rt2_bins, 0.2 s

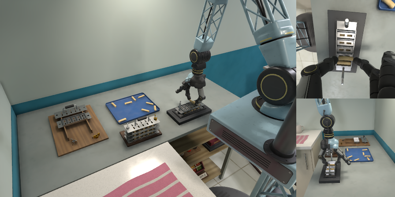R 498 -63 910, 0 0 -100, 100 -8 0, 46, tips 0 -35 176, 30 115 165, 0 34 178, -30 118 162. Base. Camera -162 745 1590, 67 -49 -56, -58 -82 1

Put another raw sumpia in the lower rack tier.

0 126 126 123 127 128 126 184 128 128 128 128 128 128 128 128 128 128 128 128 128 128 128
